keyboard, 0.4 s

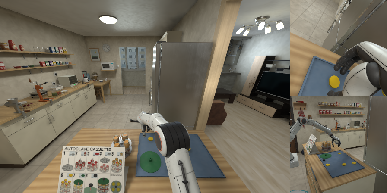R 4 684 756, 0 100 -1, 25 1 97, 59, tips 21 26 177, 34 106 178, 8 107 178, -14 57 94, -31 55 84. Base. Camera 819, 0 37 93, 100 0 0

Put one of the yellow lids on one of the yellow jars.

> d49 f48 w34 q5
